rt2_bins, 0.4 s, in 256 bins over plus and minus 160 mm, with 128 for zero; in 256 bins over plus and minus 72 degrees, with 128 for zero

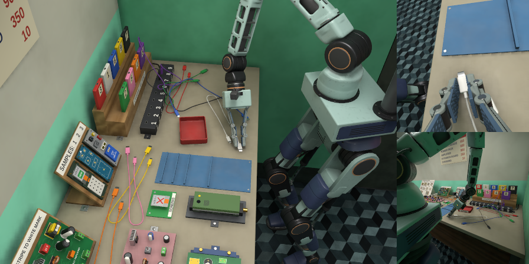R 345 -10 24, 4 64 -77, 100 -7 0, 15. Base. Camera 667 921 1044, -13 -69 -71, -98 18 0

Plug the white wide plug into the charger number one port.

0 128 128 151 128 128 128 255 128 128 128
